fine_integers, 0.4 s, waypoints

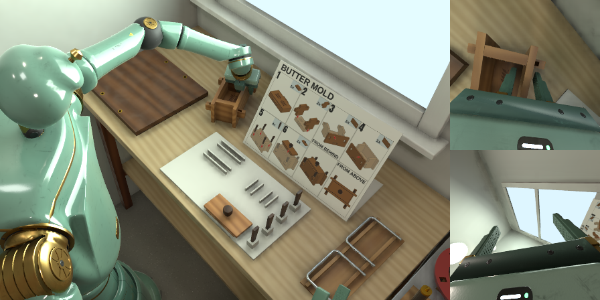R 551 -365 383, 53 59 61, 56 29 -77, 110. L 592 511 65, 18 33 -92, 88 -47 1, 36. Base. Camera 324 -617 1079, 11 64 -76, 99 -17 1
55097,-36539,38309,-9256,2360,-8913,11000,59229,51136,6545,-24877,-15005,-4971,3562,0,0,0

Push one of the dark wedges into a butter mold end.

55075,-36525,38320,-9256,2359,-8915,11000,58733,49585,12785,-25016,-14752,-4908,3562,2,2,-2
